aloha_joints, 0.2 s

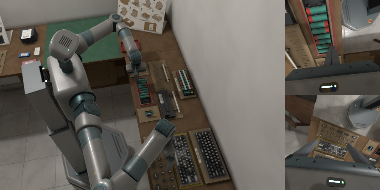R joints 44 100 -27 124 -74 100 -151, 356 -531 1050, 0 0 -100, 0 100 0, 128. L joints 83 34 -96 126 -102 91 -9, 464 141 841, 2 10 -99, -98 20 0, 0. Torso joints 666. Base. Camera 120 -959 2191, 20 57 -80, 93 -37 -4
[1.447, 0.593, -1.675, 2.201, -1.776, 1.594, -0.153, 0.00, 0.765, 1.745, -0.477, 2.162, -1.298, 1.741, -2.631, 1.00, 0.666, 0.000, 0.000, 0.000]

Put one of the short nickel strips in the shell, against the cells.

[1.431, 0.621, -1.663, 2.202, -1.779, 1.557, -0.179, 0.00, 0.765, 1.745, -0.476, 2.162, -1.298, 1.741, -2.630, 1.00, 0.666, 0.000, 0.000, 0.000]
